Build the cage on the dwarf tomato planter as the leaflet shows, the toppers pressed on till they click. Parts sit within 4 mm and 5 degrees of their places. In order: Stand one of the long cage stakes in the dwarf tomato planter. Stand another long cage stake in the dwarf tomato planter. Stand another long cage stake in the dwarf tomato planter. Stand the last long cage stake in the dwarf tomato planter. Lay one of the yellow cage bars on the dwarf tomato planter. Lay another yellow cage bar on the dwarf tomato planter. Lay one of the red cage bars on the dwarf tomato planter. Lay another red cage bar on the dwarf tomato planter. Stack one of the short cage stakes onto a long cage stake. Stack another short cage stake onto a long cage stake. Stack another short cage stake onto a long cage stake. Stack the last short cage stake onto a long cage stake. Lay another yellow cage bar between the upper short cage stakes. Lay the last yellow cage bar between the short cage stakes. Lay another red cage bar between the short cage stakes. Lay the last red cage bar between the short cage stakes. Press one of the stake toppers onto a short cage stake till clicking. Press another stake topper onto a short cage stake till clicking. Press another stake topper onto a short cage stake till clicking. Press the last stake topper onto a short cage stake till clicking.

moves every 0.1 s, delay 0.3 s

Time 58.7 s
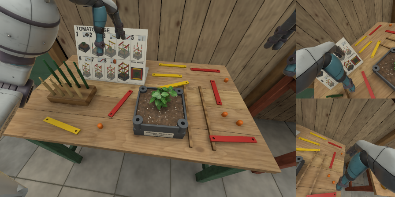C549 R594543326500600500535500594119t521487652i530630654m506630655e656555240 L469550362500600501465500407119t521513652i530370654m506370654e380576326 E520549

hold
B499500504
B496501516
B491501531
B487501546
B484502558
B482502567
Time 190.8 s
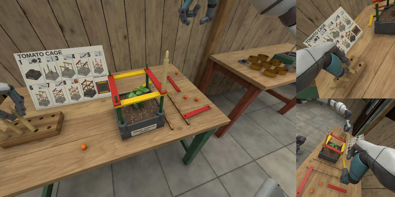C544 R549528386499600500402499479024t524528633i525589635m509555592e638539334 L379586323499600497484497401004t521455653i534433655m509429654e349548190 E468543

hold
hold
L504488502
L510476505e500490510
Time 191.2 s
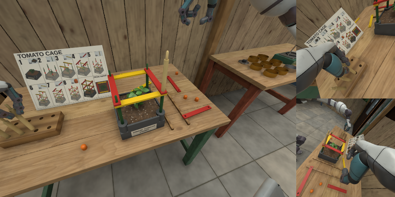C544 R549528386499600500402499479024t524528633i525589635m509555592e638539334 L379584322500600497484497401003t521455653i535434655m509429654e349547190 E468543

L524471511e500487518
L536472516500500500500e501488527
L543472519e502488532
L543471519e504487536
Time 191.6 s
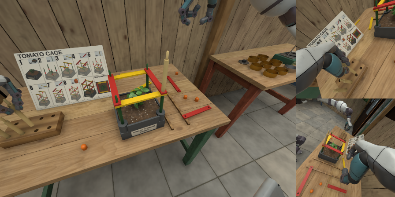C544 R549528386499600500402499479024t524528633i525589635m509555592e638539334 L382578324500600497484497401003t521455653i535434655m509429654e349545192 E468543

L543472519501500500500e505488535
L543472519e507487537
L543472519e509482538
L544473519e511481539
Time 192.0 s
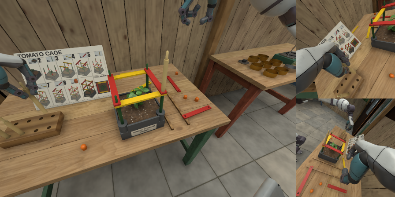C544 R549528386499600500402499479024t524528633i525589635m509555592e638539334 L400566332500600497484497401003t521455653i535434655m509429654e350540205 E468543

L544474519501500499500e513483539
L544475520e514484538
L544475520501500500500e517480539
L545475519
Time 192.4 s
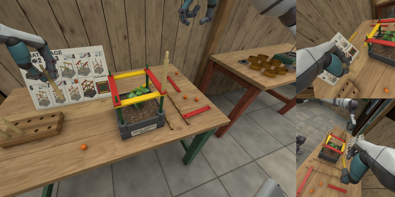C544 R549528386499600500402499479024t524528633i525589635m509555592e638539334 L419554340500600498484498401003t521455653i535434655m509429654e354533222 E468543

L545475519
L545476519501500500500
L545476520e525478535
L545478520e526479534
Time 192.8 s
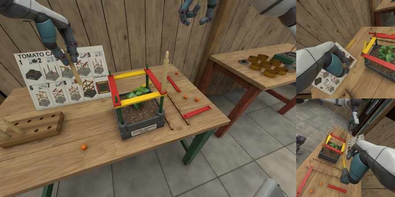C544 R549528386499600500402499479024t524528633i525589635m509555592e638539334 L438543348500600499484499401003t521455653i535434655m509429654e361525239 E468543

L547481520501500500500e529482535
L549485521502501500500e530483533
L549491521e532486533
L549492522t502493498i499503499e534486532
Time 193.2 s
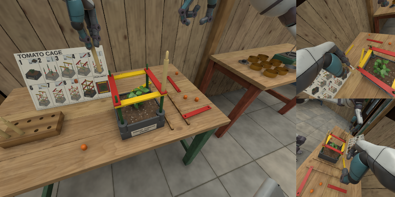C544 R549528386499600500402499479024t524528633i525589635m509555592e638539334 L458533357500600499484499401003t521455653i535434655m509429654e372516255 E468543

L549495521t502492498i498504499
L550496521502500500500t502491498m499504498
L549497521t502490497i498505498m499505498e538490528
L546499520
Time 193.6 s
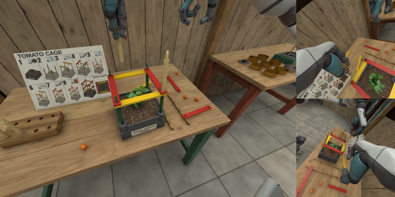C544 R549528386499600500402499479024t524528633i525589635m509555592e638539334 L479529366500600500483500401003t521455653i535434655m509429654e387509269 E468543

L533507514i499506498
L517516507
L504512503
L499504501
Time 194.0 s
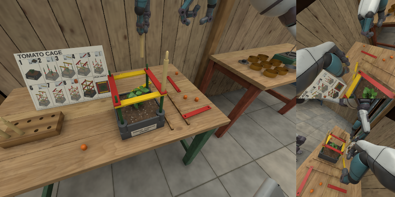C544 R549528386499600500402499479024t524528633i525589635m509555592e638539334 L497528374500600501483501401003t522455653i534433655m508430654e403505282 E468543

L500500499501500499500
L501500499
hold
hold
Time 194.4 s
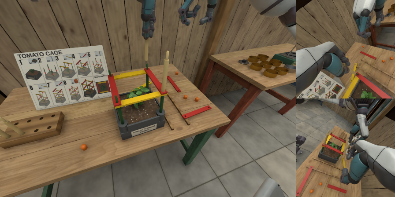C544 R549528386499600500402499479024t524528633i525589635m509555592e638539334 L502532376500600502483502401002t522454653i534434655m508430654e406507285 E468543

Lt500491497
hold
L500501500
L499506499500500499500t501492498i498504498m500504498
L499511499501500498500t501494499i499504499m500503499
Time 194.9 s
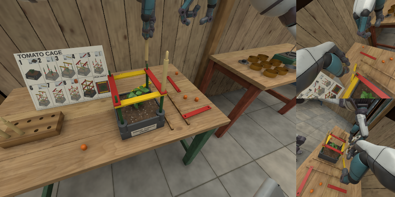C544 R549528386499600500402499479024t524528633i525589635m509555592e638539334 L502532376501600502483502401002t522454653i534434655m508430654e406507285 E468543

L499512499
L500510500500500499500i499504499
L500508500e499502500
L500508500e499499499
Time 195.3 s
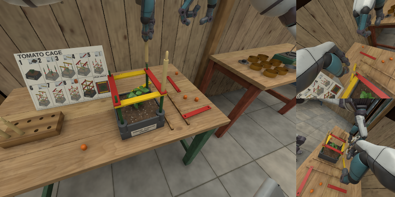C544 R549528386499600500402499479024t524528633i525589635m509555592e638539334 L502535376502600503483503401003t521455653i534434655m508430654e404510284 E468543

Le499499499
L500501500
hold
hold
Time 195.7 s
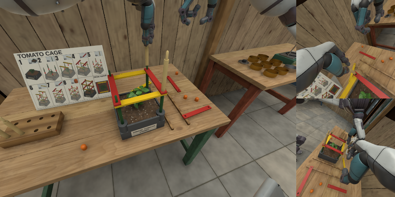C544 R549527386499600500402499479024t524528633i525589635m509555592e638539334 L502538376503600503483503401003t521455653i534434655m508429654e403511284 E468543

hold
L500505500
L500510500t500495499i499503499m500503499
L500511500t500498500i500501500m500501500
L500509500t500501500i500499500m500499500
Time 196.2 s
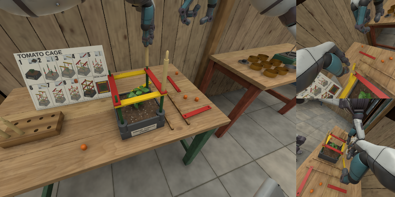C544 R549527386499600500402499479024t524528633i525589635m509555592e638539334 L502539376503600503483503401003t521455653i534434655m508429654e403511284 E468543

hold
Lt500501500i500499500m500499500
Lt500501500i500499500m500499500
Lt500503500i500497500m500497500
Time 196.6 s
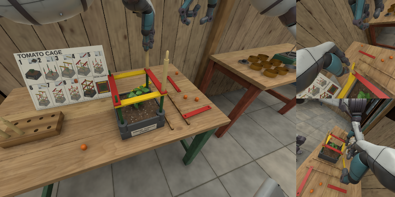C544 R549527386499600500402499479024t524528633i525589635m509555592e638539334 L502543376503600503483503401005t521456654i534433655m508428655e403513284 E468543

Lt500506500i500488501m500492500
Lt500509500i499485499m500489500
Lt501510500i499486500m500489500
Lt501509500i499491499m501492500
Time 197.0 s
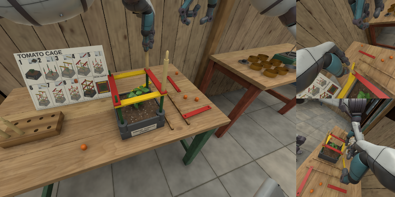C544 R549527386499600500402499479024t524528633i525589635m509555592e638539334 L502543376503600503483503401009t521458654i534430655m508426655e403513284 E468543

Lt500505500
Lm500499500
Lm500501500
L500492500
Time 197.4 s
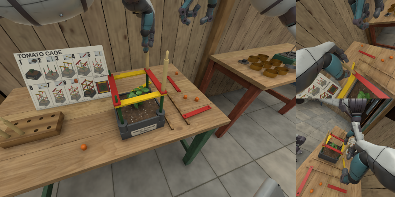C544 R549527386499600500402499479024t524528633i525589635m509555592e638539334 L502543376503600503483503401035t522469654i533414655m509413655e403513284 E468543

L500479500
L499464500
L498453499e507474496
L486458494
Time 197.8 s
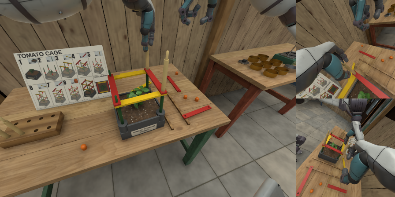C544 R549528386499600500402499479024t524528633i525589635m509555592e638539334 L502541376503600503483503401036t521470654i533413655m509414655e403513284 E468543

L469475486
L454494481499499500500
L448504479e462509472
L448510479499500500500e461511469
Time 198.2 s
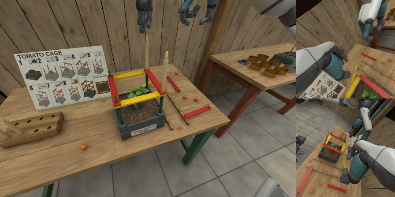C544 R549528386499600500402499479024t524528633i525589635m509555592e637539334 L498524374503600503483503402036t521470654i533413655m509414655e403505282 E468543

L450510479e463512468
L451510478498500501500
L450512478
L450514479
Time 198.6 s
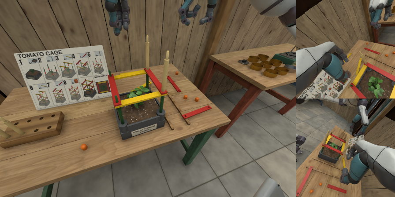C544 R549528386499600500402499479024t524528633i525589635m509555592e638539334 L479525366503600503484503401036t521470654i533413655m509414655e388508270 E468543

L450516480e470516463
L451517480498500500500e472515462
L451517479e476517464
L451518479e477518462
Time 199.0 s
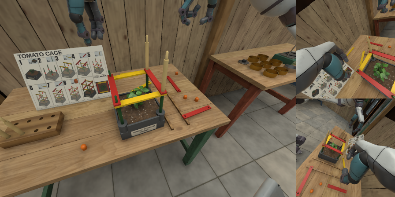C544 R549528386499600500402499479024t524528633i525589635m509555592e638539334 L455531356502600502484502401036t521470654i533413655m509414655e373515256 E468543

L452519479499500501500e479517461
L452520479e481518461
L452520480e483517460
L452522480498500500500e486515462
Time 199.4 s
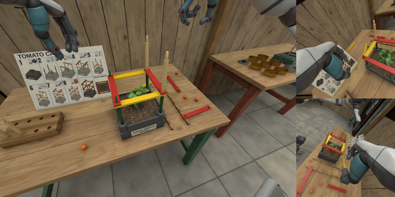C544 R549528386499600500402499479024t524528633i525589635m509555592e638539334 L433539347502600501484501401036t521470654i533413655m509414655e361523239 E468543

L453522480e488514462
L454524480499500501500
L454525481
L454526481499500500500
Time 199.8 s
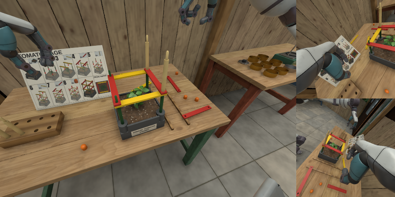C544 R549528386499600500402499479024t524528633i525589635m509555592e638539334 L413548338501600499484499401036t521470654i533413655m509414655e354530222 E468543

L455526481499500500500
L455526480e496511464
L455526480499500501500e497509465
L456527481e499509471
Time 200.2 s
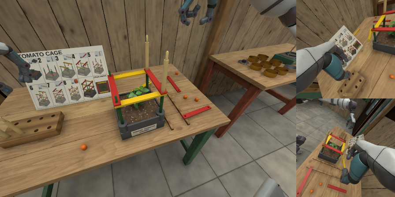C544 R549528386499600500402499479024t524528633i525589635m509555592e638539334 L396557331501600499484499401036t521470654i533413655m509414655e350538206 E468543

L459530483e500510474
L470531487e500509478
L484529492
L494519497
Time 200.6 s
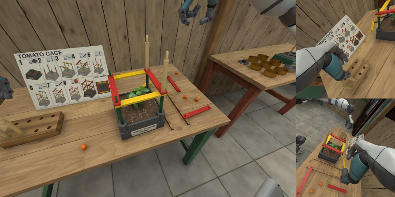C544 R549528386499600500402499479024t524528633i525589635m509555592e638540334 L374570321500600498484498401036t521470654i533413655m509414655e349543191 E468543

L499507500
hold
L500500500
hold
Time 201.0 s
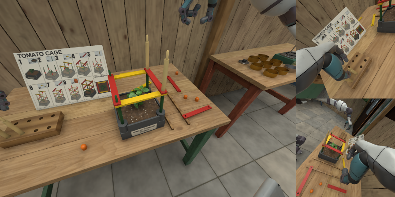C544 R549527386499600500402499479024t524528633i525589635m509555592e638539334 L368580318500600498484498401036t521470654i533413655m509414655e349546184 E468543

hold
hold
L500510500499500500500
L500521500
L500530500
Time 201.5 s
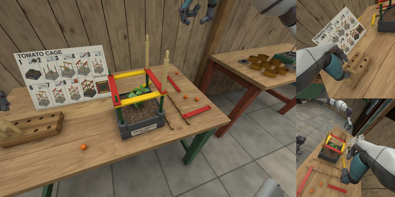C544 R549527386499600500402499479024t524528633i525589635m509555592e638539334 L367580318500600498484498401036t521470654i533413655m509414655e349546184 E468543

L500532500t500497500i500502500m500502500
L500528500t500493500i500505500m500506500
L500519500i500505500e501504499
L500509500t500494500i500506500m500506500e500498498
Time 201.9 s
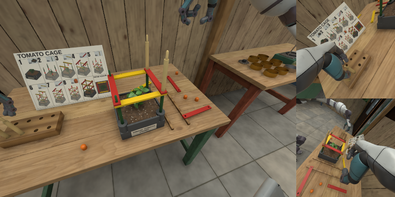C544 R549527386499600500402499479024t524528633i525589635m509555592e638539334 L367588318500600497484497401036t521470654i533413655m509414655e349549184 E468543

L500503500t500495500i500506500m500506500e500498499
Lt500495500i500506500m500506500
Lt500495500i500506500m500506500
Lt500494500i500506500m500506500
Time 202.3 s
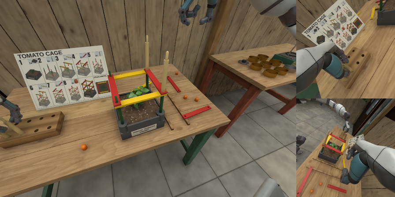C544 R549528386499600500402499479024t524528633i525589635m509555592e638539334 L367597319500600497484497401022t521463654i533420655m509421655e349551183 E468543

Lt500494500i500506500m500506500
Lt500494500i500506500m500506500
L500499500t500497499i500502499m500501499
L500495500t500494497i500502498m500502498
